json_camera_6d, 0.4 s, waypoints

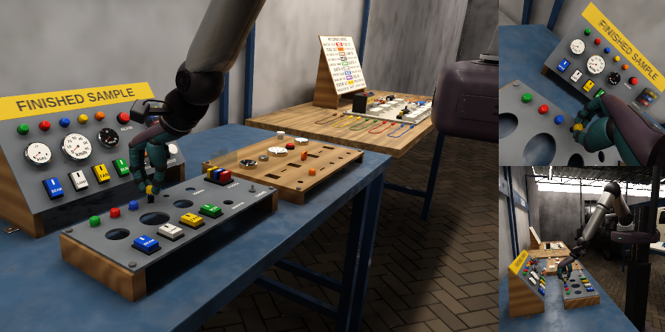R -187 37 735, -4 94 34, -82 -23 53, 9, tips 15 34 124, 24 58 126, 6 58 126, -10 43 56, -22 42 51. Base. Camera 335, 4 -94 -33
{"arm": {"position": [-0.187, 0.037, 0.735], "rotation": [-0.577, 0.259, -0.775, -0.816, -0.229, 0.531], "gripper": 0.009, "thumb": [0.015, 0.034, 0.124], "index": [0.024, 0.058, 0.126], "middle": [0.006, 0.058, 0.126], "ring": [-0.010, 0.043, 0.056], "little": [-0.022, 0.042, 0.051]}, "base": [0.000, 0.000, 0.000]}

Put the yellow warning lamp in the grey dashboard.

{"arm": {"position": [-0.187, 0.043, 0.736], "rotation": [-0.577, 0.260, -0.774, -0.816, -0.231, 0.530], "gripper": 0.000, "thumb": [0.015, 0.044, 0.121], "index": [0.022, 0.052, 0.124], "middle": [0.006, 0.053, 0.123], "ring": [-0.011, 0.042, 0.056], "little": [-0.021, 0.040, 0.053]}, "base": [-0.001, 0.000, 0.000]}
